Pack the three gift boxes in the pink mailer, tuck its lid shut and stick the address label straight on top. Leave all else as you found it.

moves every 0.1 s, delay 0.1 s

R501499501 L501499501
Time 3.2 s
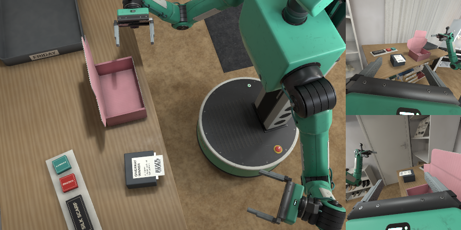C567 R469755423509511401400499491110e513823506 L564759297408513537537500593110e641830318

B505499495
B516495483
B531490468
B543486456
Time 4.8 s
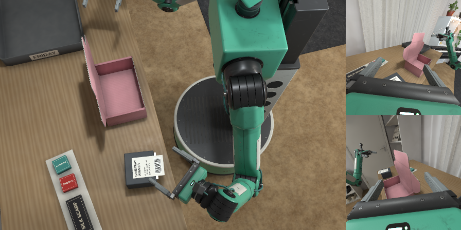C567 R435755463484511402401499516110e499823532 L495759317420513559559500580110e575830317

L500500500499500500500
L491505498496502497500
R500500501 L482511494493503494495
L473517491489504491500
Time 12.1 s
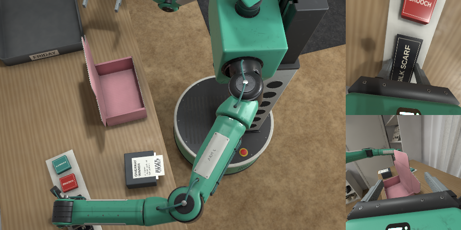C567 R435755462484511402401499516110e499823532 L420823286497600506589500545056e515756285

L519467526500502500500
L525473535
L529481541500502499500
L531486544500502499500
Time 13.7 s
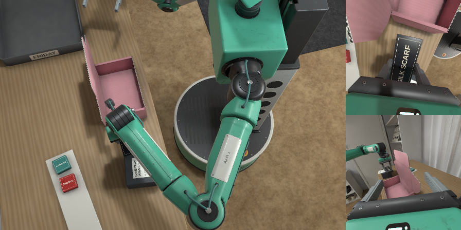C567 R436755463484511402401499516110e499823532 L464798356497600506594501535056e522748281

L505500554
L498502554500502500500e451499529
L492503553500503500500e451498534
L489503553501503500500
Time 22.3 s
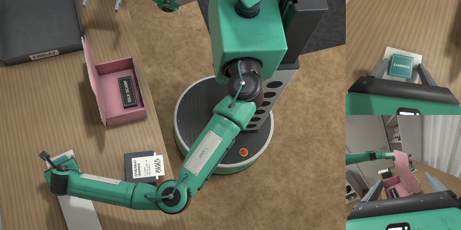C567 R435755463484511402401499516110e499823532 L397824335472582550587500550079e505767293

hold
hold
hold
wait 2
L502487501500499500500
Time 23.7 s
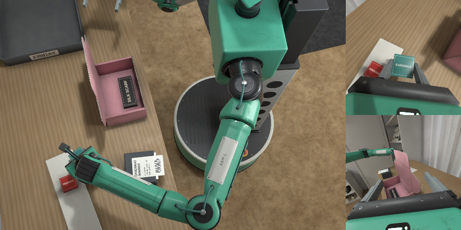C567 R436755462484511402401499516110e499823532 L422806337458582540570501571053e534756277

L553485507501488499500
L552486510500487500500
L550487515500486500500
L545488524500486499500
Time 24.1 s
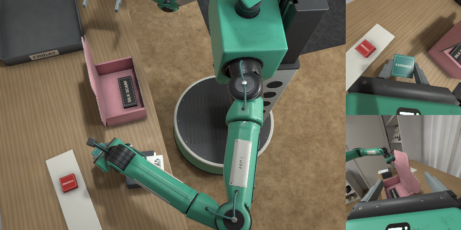C567 R436755462484511402401499516110e499823532 L444800340451582531555501584053e552751273

L538490533501486499500
L530492542501486499500
L522495548500485500500e462505505
L513497551500485500500e440508513
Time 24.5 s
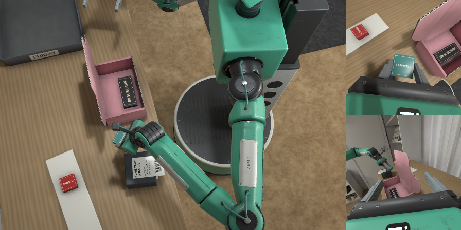C567 R436755462484511402401499516110e499823532 L459796355446582521535500593053e547751274

L505498552500485500500e425511520
L497501552500485499500e415515531
L490502552500485499500e412513542
L486503551500485500500e417512552
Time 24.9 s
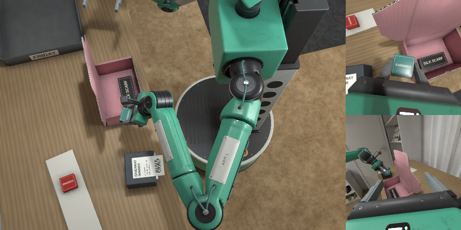C567 R435755462484511402401499516110e499823532 L460796377443582508514500599053e513756286

L485503551500486500500e426512557
L485503550501486500500e437512561
L485504550500486500500e444510565
L485503549500486501500e452497563
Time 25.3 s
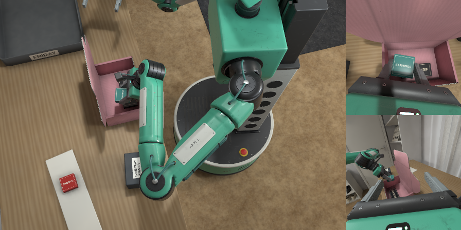C567 R435755463484511402401499516110e498823532 L453798399443582495492500600053e484761312

L486503545500487501500e461481558
L490502535500490500500e473475544
L494501523501494500500e485480530
L497499511501497500500e493487514
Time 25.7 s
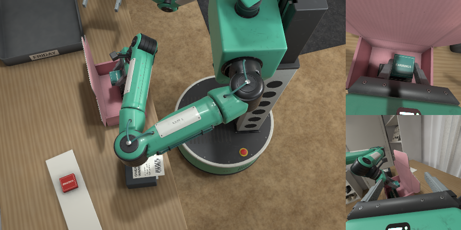C567 R435755463484511402401499516110e499823532 L447799416444582485475501597053e471753332

hold
hold
hold
hold
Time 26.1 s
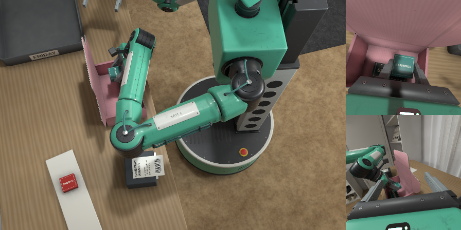C567 R435755463484511402401499516110e499823532 L446799418445582485473500596053e470751333

hold
L501500499
L501500498
hold
hold
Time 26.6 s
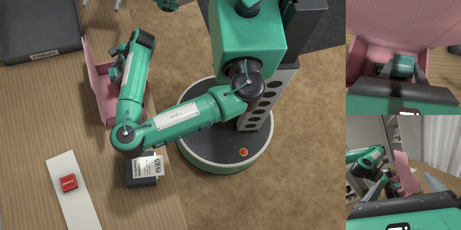C567 R435755463484511402401499516110e499823532 L446800417445582485473500596053e471751333

hold
L496508498
L490518497
L484527495
L481531495
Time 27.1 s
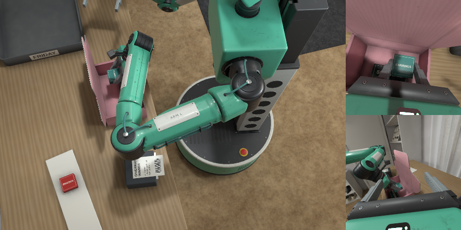C567 R435755463484511402401499516110e499823532 L443805417445582485473500596053e471755332

L484529496
L490524497
L494520498
L497519498
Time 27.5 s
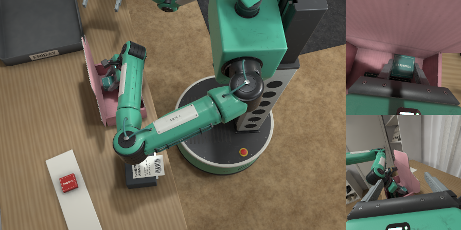C567 R435755463484511402401499516110e499823532 L436817415445582485473500596053e472761331

L498517498e501507501
L499515499500500500510e500504501
L500508500500500500508e500503501
hold
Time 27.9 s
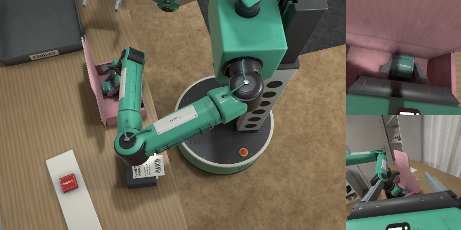C567 R435755463484511402401499516110e499823532 L435825415445582484473500596063e473764332

hold
hold
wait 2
L504489500
L507478501
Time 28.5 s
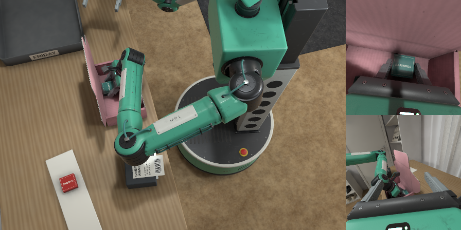C567 R435755463484511402401499516110e499823532 L435824415445582485473500596061e473763331

L509468502
L512462502
L514456499
L517455493500499500504e501475493
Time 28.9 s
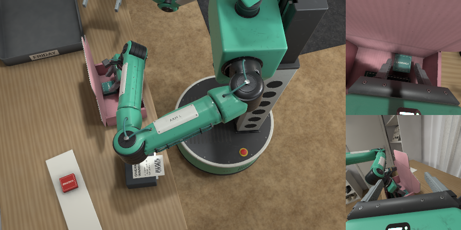C567 R435755463484511402401499516110e499823532 L439810416445582485473500596061e472756331

L520463478
L522476463500498500503
L521488454
L521495451500498500504
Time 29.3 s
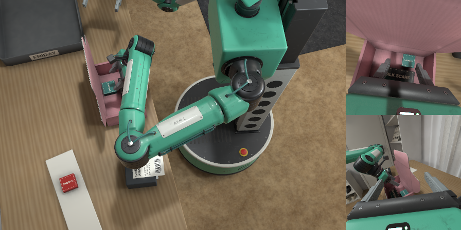C567 R435755463484511402401499516110e499823532 L448796405445582484472500596068e479750318

L520497450e536497453
L521498449499499500504e542496451
L521498449499498500500e546497453
L519498449500498500503e552497455
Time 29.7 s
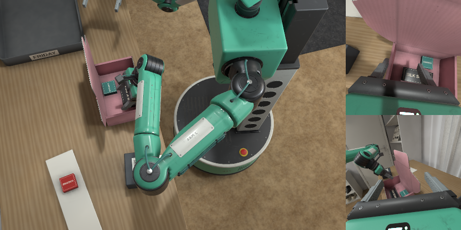C567 R435755463484511402401499516110e499823532 L457795383445582483470500595076e497748297

L513498449
L508498448500499499500
L500500448499498499500
L491502449499498500500
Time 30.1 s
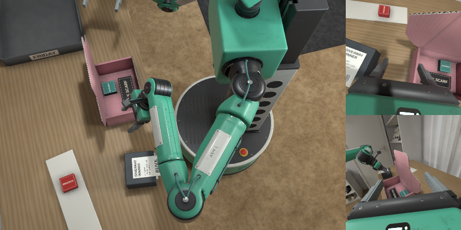C567 R436755463484511402401499516110e499823532 L461795361446582482468500595079e523748281

L482503452500498501500
L475504454
L468506460500498500500
L463507465e501498499
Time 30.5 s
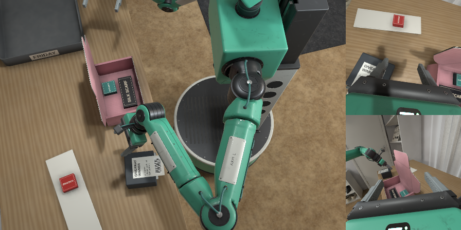C567 R436755463484511402401499516110e499823532 L452797340446582481466500594079e538749276

L458508471499499500500
L455508476499498501500
L454509479
L453508480500499501500
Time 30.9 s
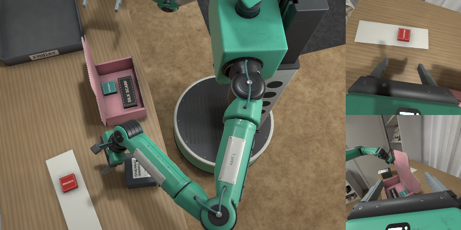C567 R435755462484511402401499516110e499823532 L434801327447582479463500593079e532750278

L455508481500499501500
L458508483500498500500e472501511
L467506488
L477503493
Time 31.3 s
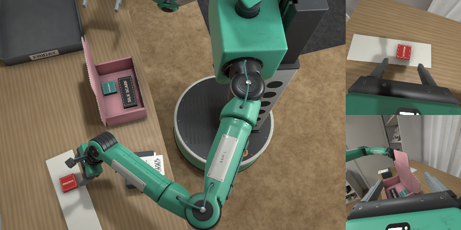C567 R435755462484511402401499516110e499823532 L415805318448582478461500592079e522750281

L489501498
L497499500
hold
hold
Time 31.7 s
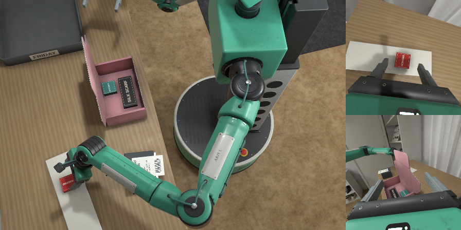C567 R436755463484511402401499516110e499823532 L411806316447582478461500592079e520751282

hold
hold
L501498502
L501498503
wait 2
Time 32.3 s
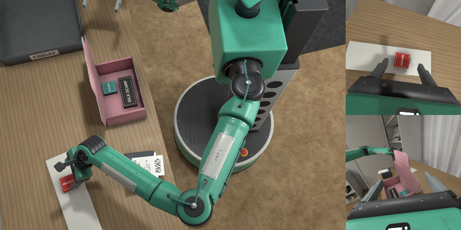C567 R435755463484511402401499516110e499823532 L411806317447582478461500592079e520751282

L501499501
hold
L499503500
L495511499
L492519498
L491523497
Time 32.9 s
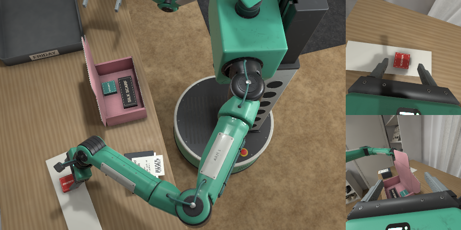C567 R436755463484511402401499516110e499823532 L409810317447582478461500592079e518753283

L492524497
L494521498
L496518498
L497516499
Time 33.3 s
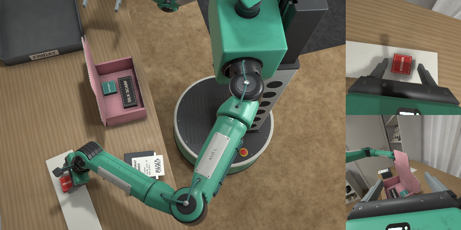C567 R435755462484511402401499516110e499823532 L405820315448582478461500592079e516756285

L498512499e493502504
L499505500
hold
hold
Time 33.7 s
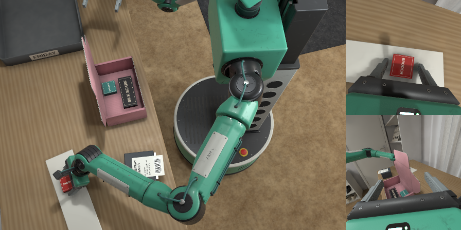C567 R435755462484511402401499516110e499823532 L404824315447582478461500592079e514757286

L502499500500499501465
hold
hold
hold
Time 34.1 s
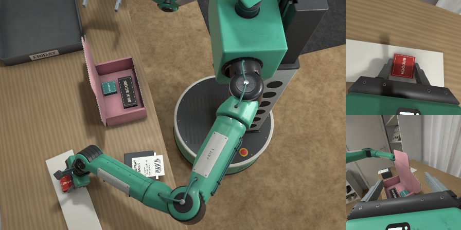C567 R435755463484511402401499516110e499823532 L405824315447582478460500592054e515757285

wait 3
L500498501
hold
L501498500
hold
hold
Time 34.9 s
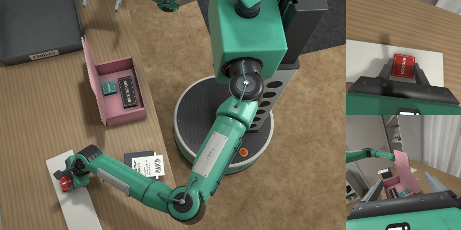C567 R435755463484511402401499516110e499823532 L404824315447582478460500592054e515757285

hold
L502487501
L505475503500501500500
L516467508
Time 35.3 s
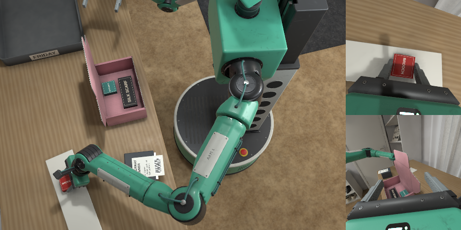C567 R435755462484511402401499516110e499823532 L405819315447582478461500592054e516755285

L528466513500501500500
L539472517
L546480521500502499500
L549483522e524493490
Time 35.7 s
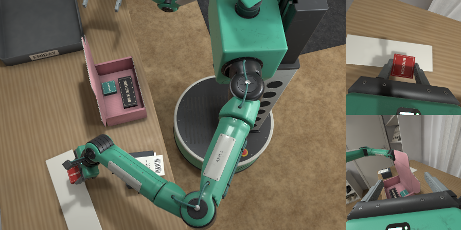C567 R436755463484511402401499516110e499823532 L420808322446582479463500593054e526752280

L550484522500502500500e523492492
L549485523
L549486524500501499500
L546486528500501499500
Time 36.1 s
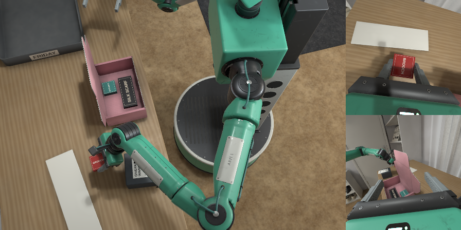C567 R436755463484511402401499516110e498823532 L441801331446582480465500594054e536749276

L543487533500502499500
L538489540
L532492545500502500500
L524495550500502500500e460496512
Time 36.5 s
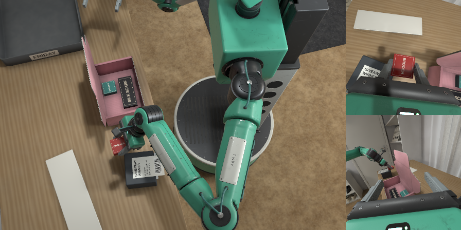C567 R436755463484511402401499516110e498823532 L457797347445581481468500595054e533749277

L517497553501502499500
L508499555500502499500
L500502556
L491503555500502500500e436504543
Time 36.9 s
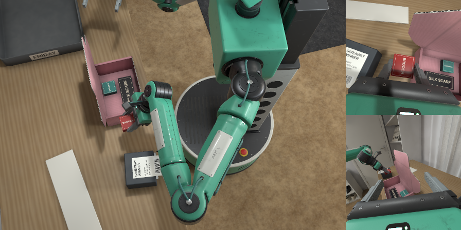C567 R435755463484511402401499516110e499823532 L461796370445582482470500595054e508749289

L486505553e443503546
L484505550501502500500e452504546
L485505547e460505542
L488503536500502500500
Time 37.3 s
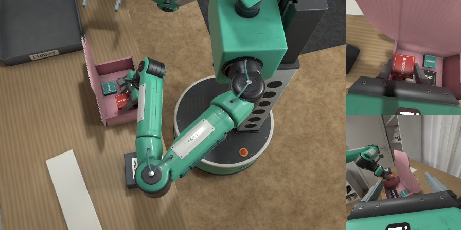C567 R435755463484511402401499516110e499823532 L454799392445582484472500596054e486751308

L492502525
L497501513
hold
hold
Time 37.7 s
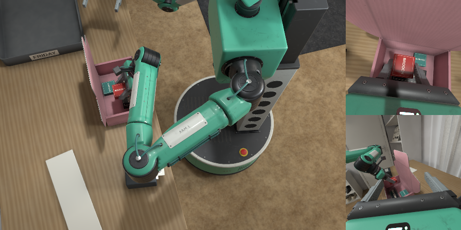C567 R435755463484511402401499516110e499823532 L451800399445582484473500596054e481752315

L501499499
hold
hold
L501499499
L501500498
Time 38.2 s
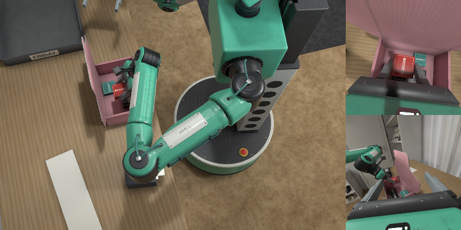C567 R435755463484511402401499516110e499823532 L451800399445582485473500596054e481752314

hold
hold
hold
L495508499
L489517497
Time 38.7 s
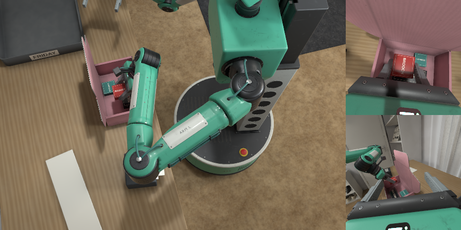C567 R435755463484511402401499516110e499823532 L451800398445582485473500596054e482753314

L484526495500500501500
L482530495
L485530496e503514497
L489525497e502510498
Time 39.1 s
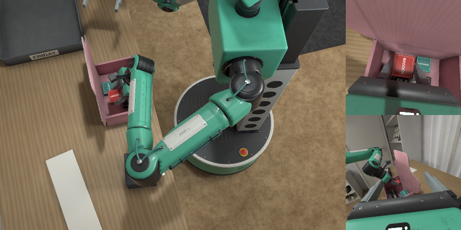C567 R435755463484511402401499516110e499823532 L444812397445582484473500596054e483759313

L493520498e501509500
L497518499
L499517499
L499515499500500500510
